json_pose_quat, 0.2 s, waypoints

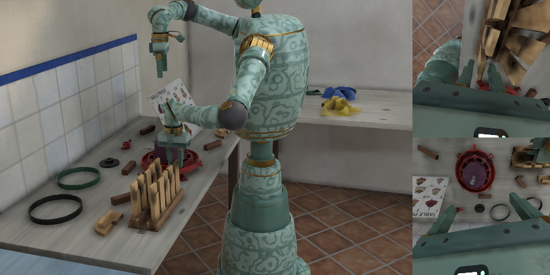R 406 70 444, 0 0 -100, 0 100 0, 110. L 335 315 149, -1 -1 -100, 97 -23 -1, 30. Base. Camera 115 1821 821, 6 -93 -35, -100 -6 -2
{"right": {"position": [0.406, 0.070, 0.444], "rotation": [0.001, 0.000, -1.000, 0.000], "gripper": 0.110}, "left": {"position": [0.335, 0.315, 0.149], "rotation": [0.000, -0.783, -0.621, 0.005], "gripper": 0.030}, "base": [0.000, 0.000, 0.000]}

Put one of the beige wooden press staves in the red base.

{"left": {"position": [0.336, 0.315, 0.145], "rotation": [0.000, -0.783, -0.622, 0.004]}}
